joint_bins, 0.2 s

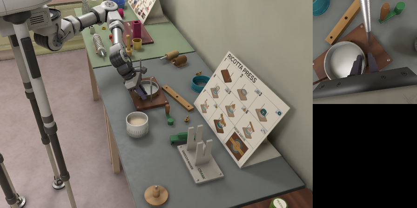R joints -23 91 104 138 130 75 -83, 549 -292 40, 39 -31 -87, -63 -78 0, 18. Torso joints 683. Base. Camera -62 -1362 989, 42 65 -63, 85 -53 0

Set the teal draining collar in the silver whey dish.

127 132 119 130 118 130 130 43 128 128 128 128
